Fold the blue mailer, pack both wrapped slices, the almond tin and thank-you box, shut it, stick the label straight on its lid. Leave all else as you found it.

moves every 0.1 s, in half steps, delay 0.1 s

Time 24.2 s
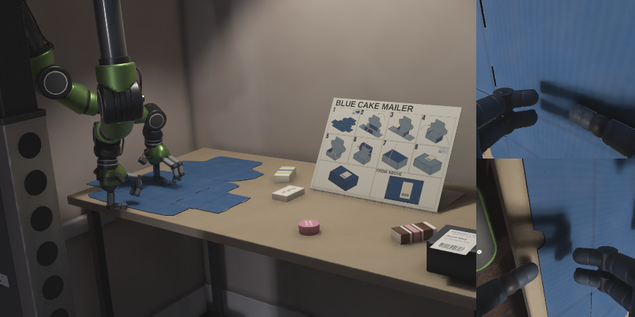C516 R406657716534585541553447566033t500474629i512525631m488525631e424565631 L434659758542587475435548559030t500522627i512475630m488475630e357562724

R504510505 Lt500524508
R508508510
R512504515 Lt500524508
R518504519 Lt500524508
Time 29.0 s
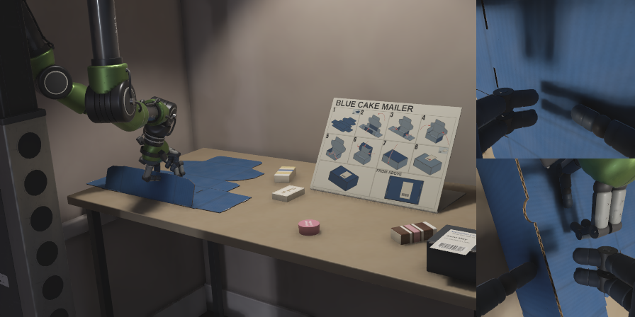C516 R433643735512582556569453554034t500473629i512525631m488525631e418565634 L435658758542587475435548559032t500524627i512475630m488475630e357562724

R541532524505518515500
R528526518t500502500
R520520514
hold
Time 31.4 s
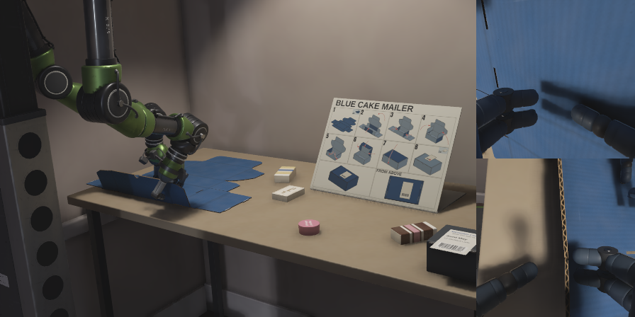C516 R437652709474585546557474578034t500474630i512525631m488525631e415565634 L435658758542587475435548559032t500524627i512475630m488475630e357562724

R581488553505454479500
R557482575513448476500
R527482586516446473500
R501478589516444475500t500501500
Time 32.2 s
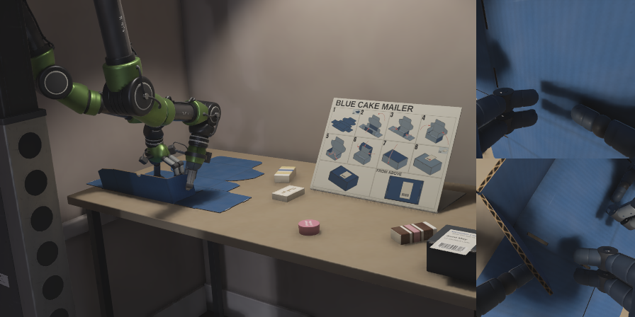C516 R449648726470588537502461592035t500473630i512525631m488525631e426565651 L435658758542587475435548559032t500524627i512475630m488475630e357562724

R419470528492454484500
R417478511489458481500
R418490498490462478500
R421500488491464476500
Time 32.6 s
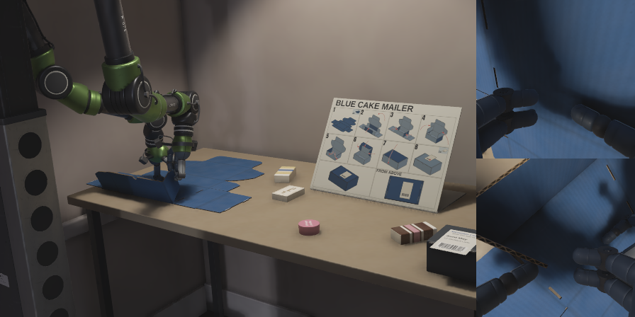C516 R437643732470591527474465590033t500474629i512525631m488525631e424565654 L435658758542587475435548559032t500524627i512475630m488475630e357562724

R427510480493466475500
R436514476493468475500
R452514479492472479500
R471512485495480485500
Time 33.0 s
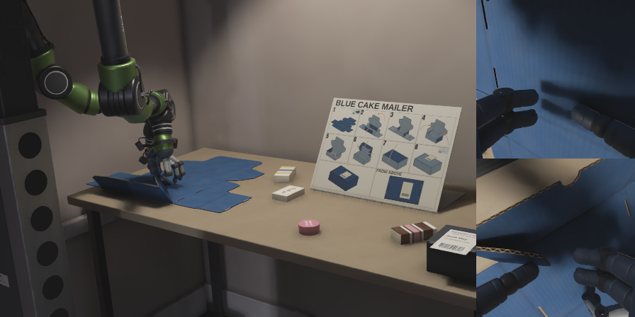C516 R426644729479596518453474584033t500475629i512525631m488525631e421565651 L435658758542587475435548559032t500524627i512475630m488475630e357562724

R492504495496492495500t500499500
R511498502501504504500
R543486512505512513500
R574482516509516518500t500499501 Lt500525508
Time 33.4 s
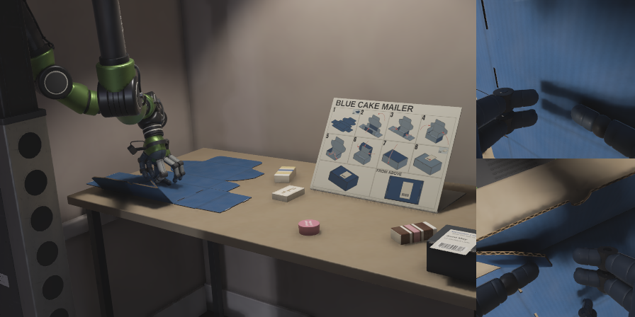C516 R423645727483597514445479581033t500475629i512525631m488525631e420565651 L435658758542587475435548559032t500524627i512475630m488475630e357562724

R599492504509512518500
R605500491509508514500
R590484484
R571462485
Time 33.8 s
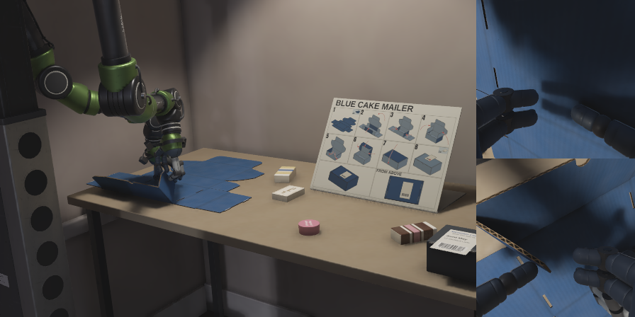C516 R435643728475595520453470583034t500474630i512525631m488525631e422565651 L435658758542587475435548559032t500524627i512475630m488475630e357562724

R566462495504500501500
R573482507506500500500
R588520530513500500500
R602548546517498500500
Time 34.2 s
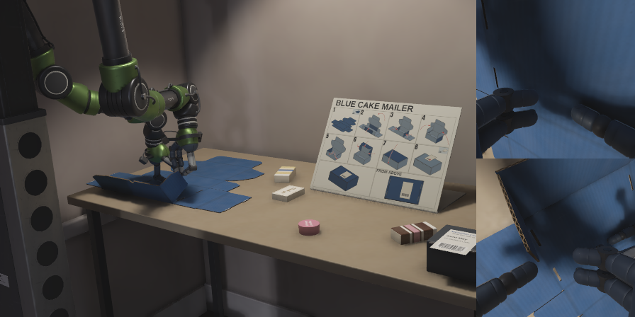C516 R447638727473594523454467583034t500474630i512525631m488525631e423565650 L435658758542587475435548559032t500524627i512475630m488475630e357562724

R615556558520496501500
R626550560520496501500
R626538554520498501500
R622530547520500501500
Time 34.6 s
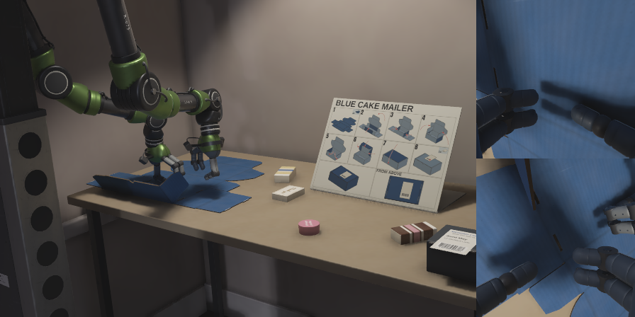C516 R463646735471591531453459578034t500474630i512525631m488525631e430563660 L435658758542587475435548559032t500524627i512475630m488475630e357562724

R602530546519500499500
R578534546518500498500
R549542540514500497500
R524544530510502498500
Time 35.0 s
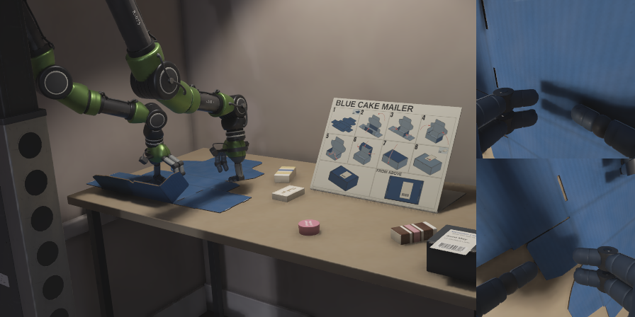C516 R481651743470587540453450573034t500474630i512525631m488525631e442558671 L435658758542587475435548559032t500524627i512475630m488475630e357562724

R508534516
hold
hold
hold
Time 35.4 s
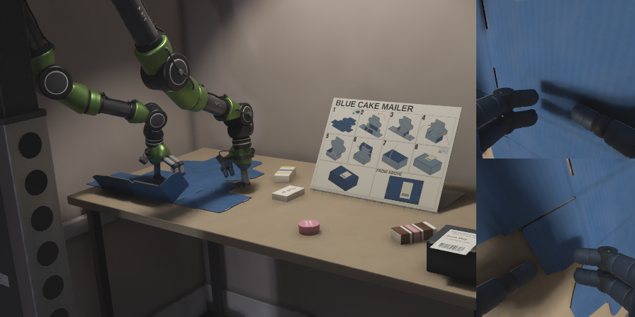C516 R484656746471585544454447571034t500474630i512525631m488525631e447555676 L435658758542587475435548559032t500524627i512475630m488475630e357562724

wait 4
R499502503
hold
hold
hold
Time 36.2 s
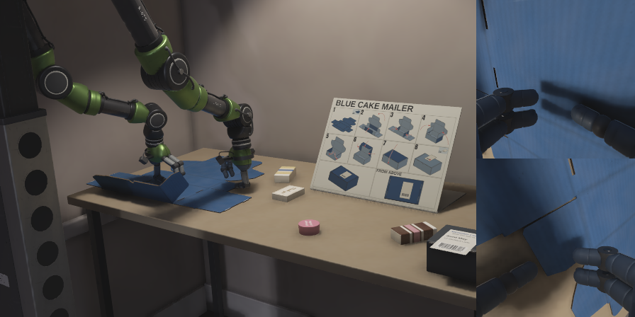C516 R484657747471585544454447571034t500474630i512525631m488525631e447554677 L435658758542587475435548559032t500524627i512475630m488475630e357562724

R499506503
R499510503
R494512506
R491508510
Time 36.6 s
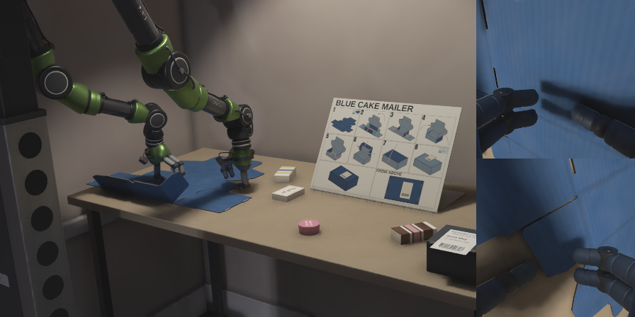C516 R483658747471585544454447571034t500474630i512525631m488525631e447554677 L435658758542587475435548559032t500524627i512475630m488475630e357562724

R485504512
R483504512500498500500
R486502509
R488502509t500501500
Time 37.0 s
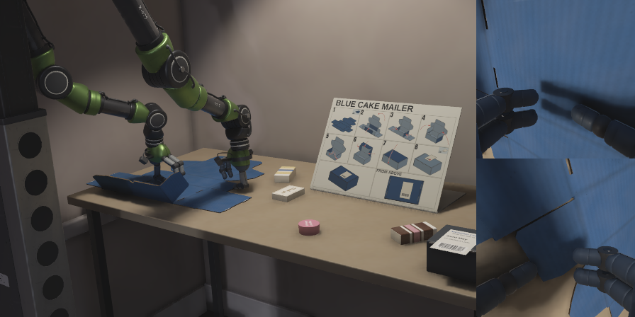C516 R482658748472585544453448571035t500473629i512525631m488525631e447553679 L435658758542588475435548559032t500524627i512475630m488475630e357562724

R489500506
R489494506
R489488506t500504500
R488480507
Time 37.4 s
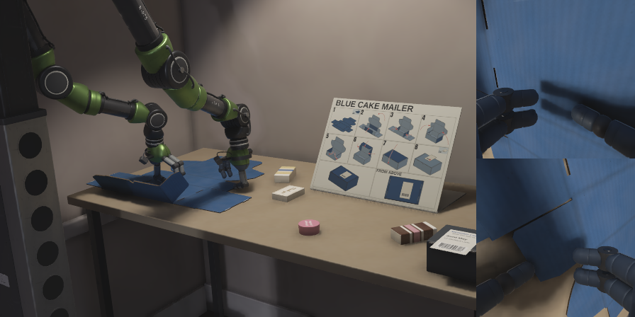C516 R482657749472585544452448571038t500470630i512525631m488525631e447554679 L435658758541588475434548559032t500524627i512475630m488475630e357562724

R486472507t500507499
R483464511t500508498
R478460515t500509497
R471456519t500510497
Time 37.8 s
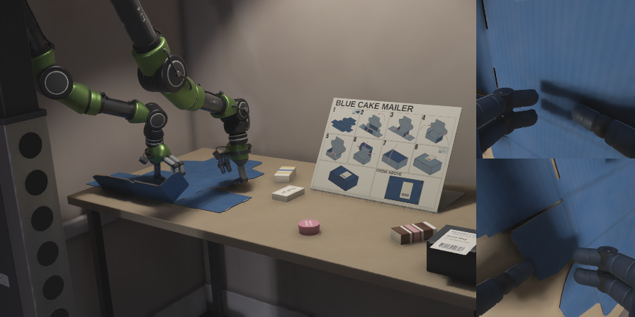C516 R481652749472585544452448571039t500469631i512525631m488525631e445556676 L435658758541588475434547559032t500524627i512475630m488475630e357562724

R465456526t500511497
R456458531t500511497 Lt500524508
R450462537
R446470543t500505501
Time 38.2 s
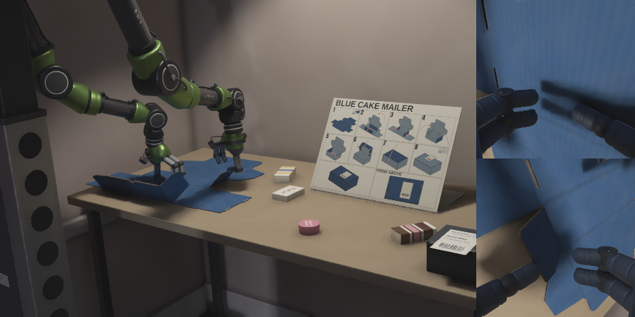C516 R477644752472586543452448571029t500479626i512525631m488525631e441557673 L435658758542588476435548559032t500525627i512475630m488475630e357562724

R446478545t500500503
R445484548t500496504
R443494548t500494505 Lt500524508
R443504548t500492505 Lt500524508
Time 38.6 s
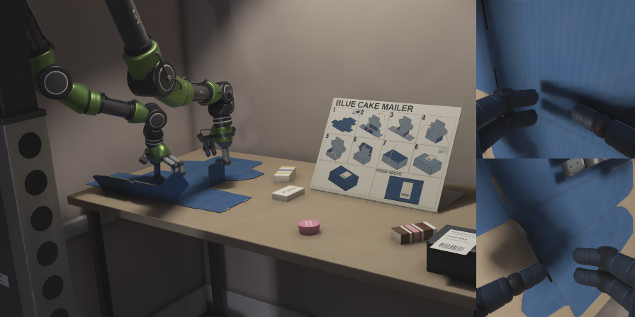C516 R469640758471585544453448571025t500482626i512525631m488525631e438558674 L435658758542587475435548559032t500524627i512475630m488475630e357562724

R442516546t500491504
R446528545t500490504
R452540543t500490504
R457552539t500490504
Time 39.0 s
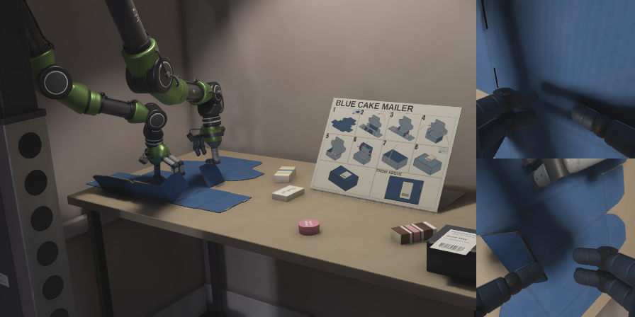C516 R460642766471585544453448571030t500478629i512525631m488525631e436556679 L435658758542587475435548559032t500524627i512475630m488475630e357562724

R464556535t500493502
R471558525t500497500
R479550518t500499499
R487540511t500501499
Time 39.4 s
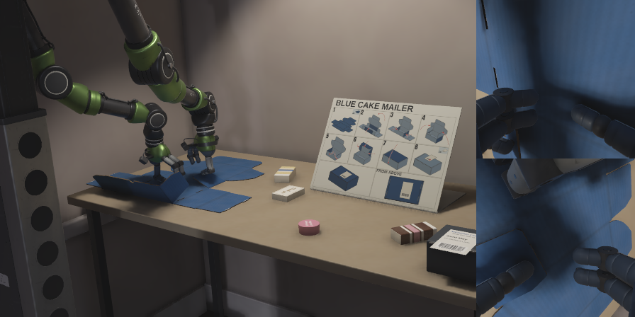C516 R455651771471585544453447571039t500469632i512525631m488525631e437552688 L435658758542587475435548559032t500524627i512475630m488475630e357562724

Rt500502499
R498506501t500502499
R511478490t500502499
R526450478
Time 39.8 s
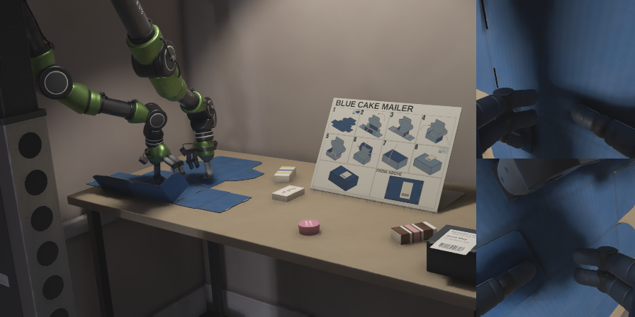C516 R454654772471585544453447571036t500471630i512525631m488525631e438548694 L435658758542587475435548559032t500524627i512475630m488475630e357562724

R546436462t500502500
R559438451
R560444444t500501500
R556450443
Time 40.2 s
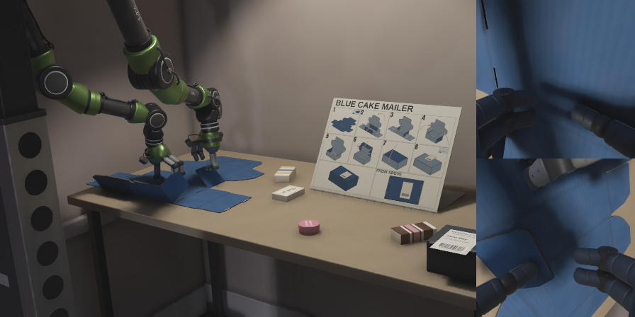C516 R460645766471585544453447571034t500474630i512525631m488525631e437554683 L435658758542587475435548559032t500524627i512475630m488475630e357562724

R551454435501496502500
R545464426501492502500
R544484403501486504500
R541506385501480504500
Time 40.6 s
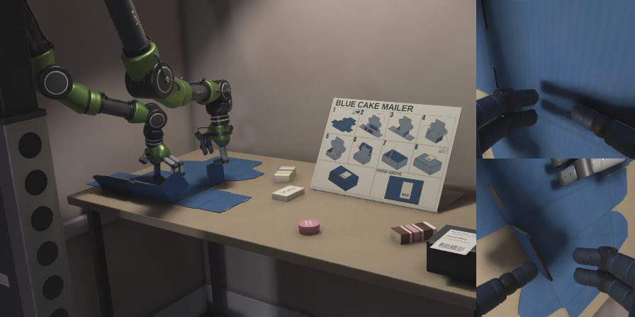C516 R468638756470585544452447569034t500474629i512525631m488525631e437559672 L435658758542587475435548559032t500524627i512475630m488475630e357562724

R540532370501478502500
R542548365500480500500
R548548363499480498500
R553540364499478498500
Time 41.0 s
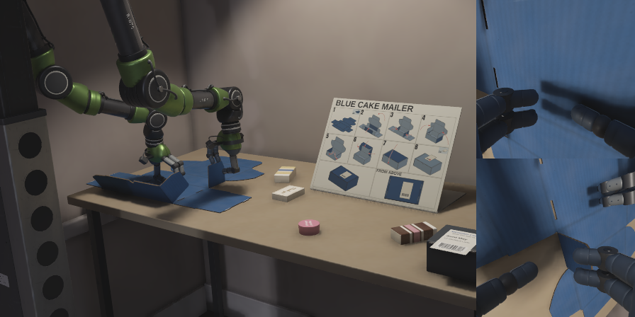C516 R475643736464584541445445563034t500474629i512525631m488525631e435562661 L435658758542587475435548559032t500524627i512475630m488475630e357562724

R550530369499478498500
R544528375500478500500
R532532395503482501500
R522540413503486501500
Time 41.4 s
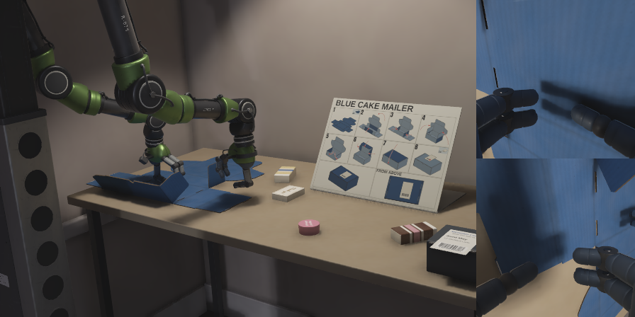C516 R483648715459584536438445556034t500474629i512525631m488525631e432564653 L435658758542587475435548559032t500524627i512475630m488475630e357562724

R510548441
R502550463500494500500
R498536484
hold
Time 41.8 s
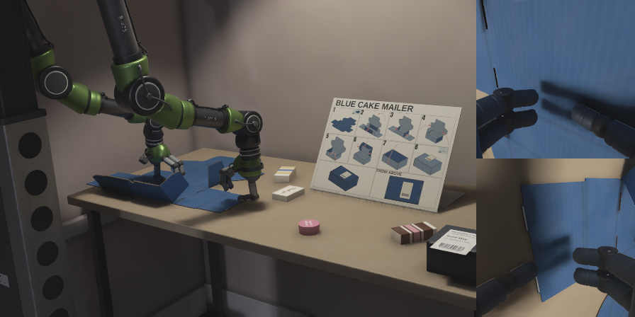C516 R485655705457583535436444552034t500474629i512525631m488525631e432564650 L435658758542587475435548559032t500524627i512475630m488475630e357562724

R497508499
hold
hold
hold
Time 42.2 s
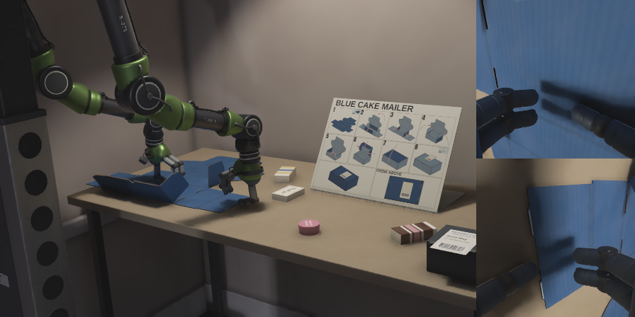C516 R484656704457583535435444552034t500474629i512525631m488525631e433564650 L435658758542587475435548559032t500524627i512475630m488475630e357562724

R497506503
R496512506
R491512510
R489510510
R486504514
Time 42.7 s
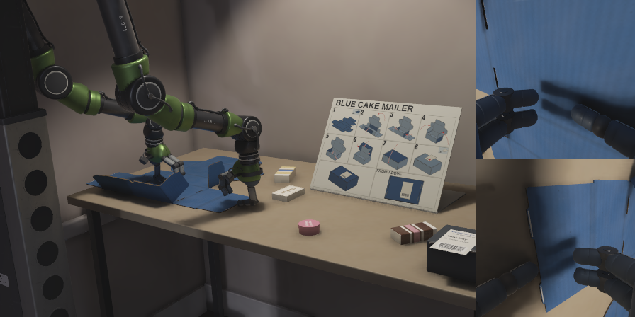C516 R484658705456583535435444552034t500474629i512525631m488525631e433564650 L435658758542587475435548559032t500524627i512475630m488475630e357562724

R485504512
R487502511
R490500508
R490498508
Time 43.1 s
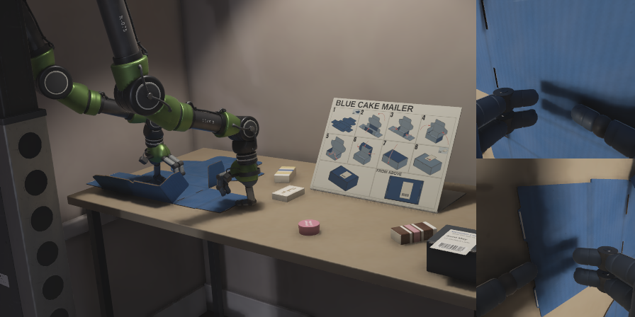C516 R482658706457583535435445552035t500473629i512525631m488525631e432564650 L435658758542587475435548559032t500524627i512475630m488475630e357562724

R492492507
R492484507
R492476507t500504500
R490466508t500506500
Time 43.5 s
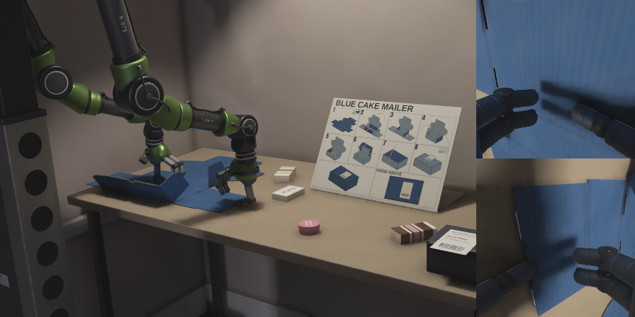C516 R482657707457583535435445552038t500470630i512525631m488525631e431565650 L435658758542588475435548559032t500524627i512475630m488475630e357562724

R485458512t500507499
R480452516t500508498
R473448520t500509498
R467448527t500510498
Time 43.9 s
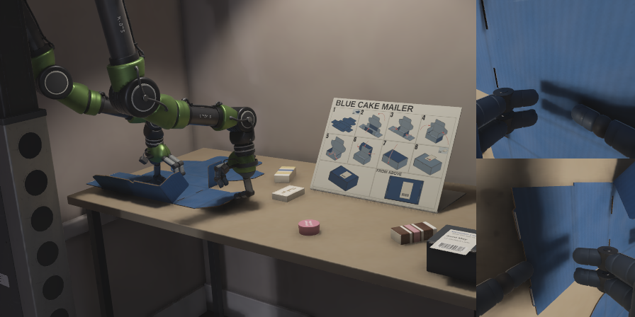C516 R481650707457584534435445552039t500469631i512525631m488525631e429565648 L435658758542588475435548559032t500524627i512475630m488475630e357562724

R460452531t500510498
R457460535t500510498
R457470535
R465482528t500503501
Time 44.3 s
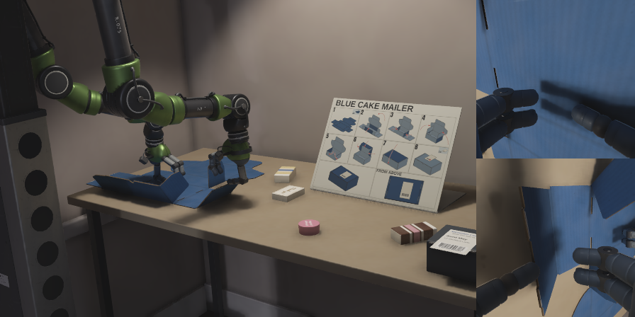C516 R477642711458584534434446552030t500478628i512525631m488525631e426565646 L435658758542588475435548559032t500524627i512475630m488475630e357562724

R482494515t500499502
R520518484t500496503 Lt500523508
R554542457t500494503
R567562446t500493503
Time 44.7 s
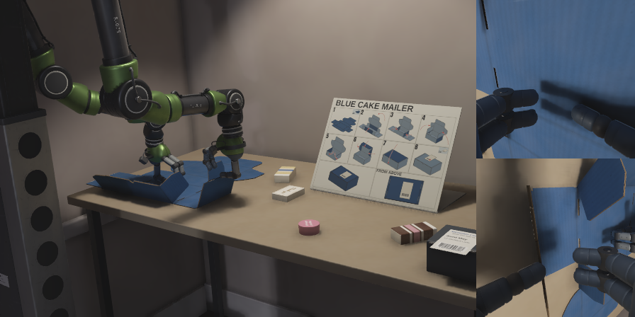C516 R474639713457583535435445552026t500482627i512525631m488525631e425565646 L435658758542587475435548559032t500524627i512475630m488475630e357562724

R559572453t500493503
R542574468t500496501
R522572484t500499500
R499556503t500500499
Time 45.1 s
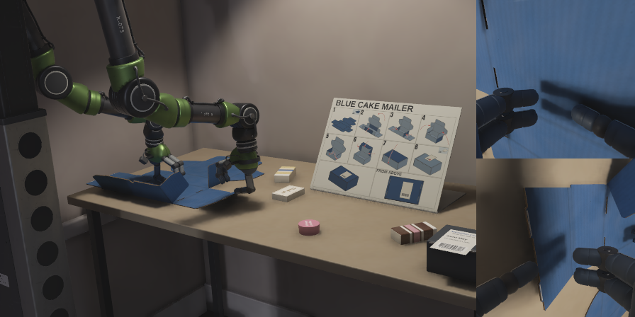C516 R483650705456583535435444552034t500474630i512525631m488525631e430565649 L435658758542587475435548559032t500524627i512475630m488475630e357562724

R480536516
R469516526
R464504530501500497500
R467492525507500491500
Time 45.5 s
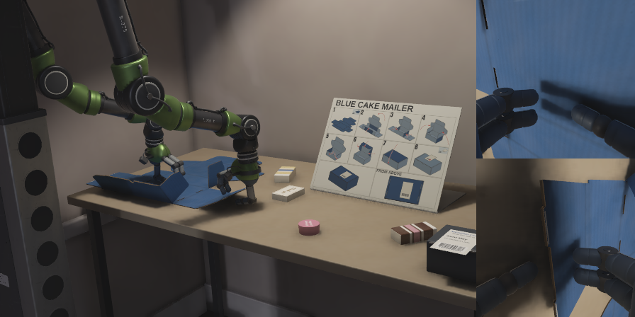C516 R482657706456583535435444552034t500474629i512525631m488525631e432564650 L435658758542587475435548559032t500524627i512475630m488475630e357562724

R471478521513500484500
R473456518513500484500
R475440520
R480448516
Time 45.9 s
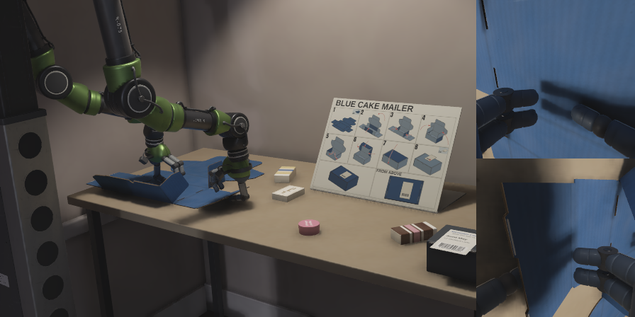C516 R477654710461584539432446549034t500474629i512525631m488525631e425565646 L435658758542587475435548559032t500524627i512475630m488475630e357562724

hold
hold
hold
Lt500523508
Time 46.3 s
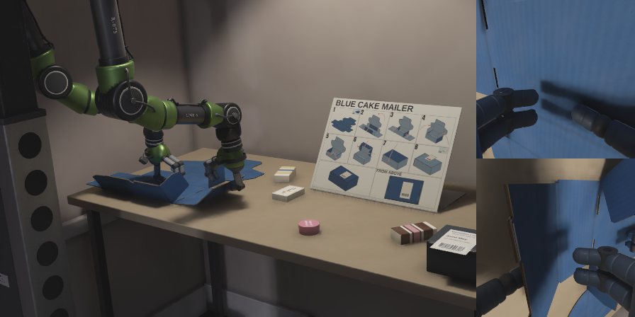C516 R475648712463584541431446548034t500473629i512525631m488525631e422566643 L435658758542587475435548559032t500524627i512475630m488475630e357562724

Rt500501500
R501500502t500501500i500496500m500496500
R504500499501500496500t500501500i500495500m500495500
R509500495504502492500t500499500i500495500m500495500
R509500495501502491500t500499500i500495500m500495500
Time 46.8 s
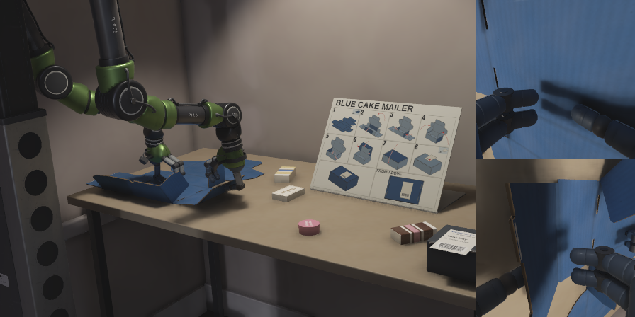C516 R475648712464584541430447548030t500474630i512521631m488521631e422566643 L435658758542587475435548559032t500524627i512475630m488475630e357562724

R508498497499502492500i500495500m500495500
R504492501497500492500i500495500m500495500
R499482503495500493500i500495500m500495500
R489464510495500493500i500495500m500495500
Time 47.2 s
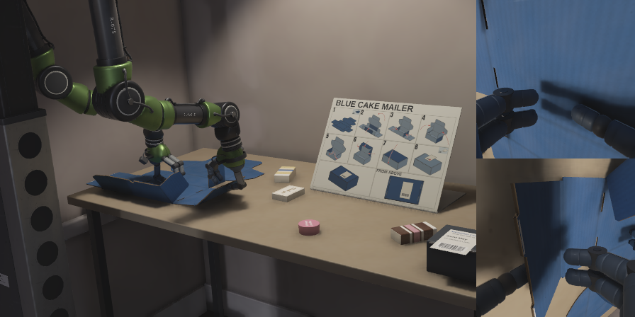C516 R476647711468585541428450548026t500473630i512516631m488516631e420566642 L435658758542587475435548559032t500524627i512475630m488475630e357562724

R478448521493502492500i500495500m500495500
R461432533490502489500i500495500m500495500
R445422548488504485500i500495500m500495500
R429422558485504482500i500495500m500495500
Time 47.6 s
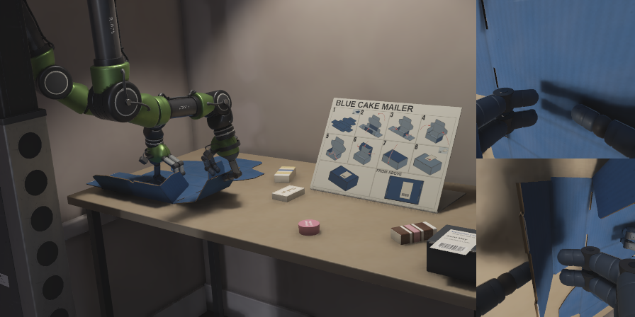C516 R473639714473589538426456551020t500472630i512510631m488510631e418566640 L435658758542587475435548559032t500524627i512475630m488475630e357562724

R420428566485504482500i500497500m500497500 Lt500522508
R413440572484504480500t500504499i500499499m500499499
R410454575482504479500t500507497i500498498m500498498
R413472572482502479500t500511495i500496496m500496496
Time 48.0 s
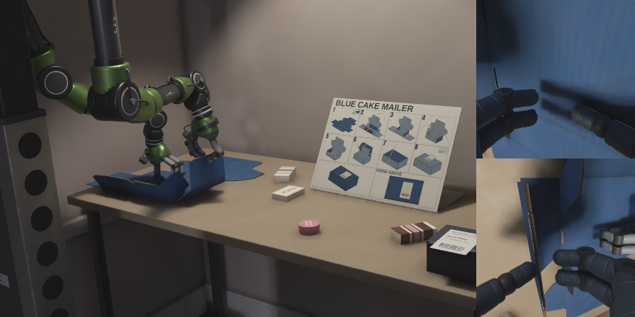C516 R461628724484594531423468556016t500473629i512506630m488506630e419566639 L435658758542587475435548559032t500524627i512475630m488475630e357562724

R420486566484502480500i500496497m500496497
R438496550488502485500t500505499i500496499m500496499
R454500538492502490500t500500501i500499501m500499501
Rt500501501i500499501m500497500
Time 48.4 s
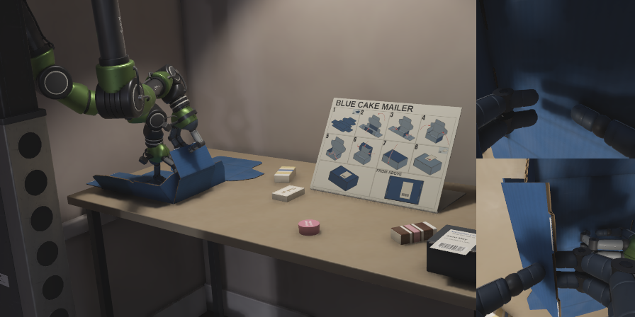C516 R449625733495597523422482559005t500481626i512503628m488504629e421565646 L435658758542587475435548559032t500524627i512475630m488475630e357562724

R487502511t500503500i500498499m500496498
Ri500496498m500495497 Lt500523508
Rt500504499m500494497
Rt500505499i500496498
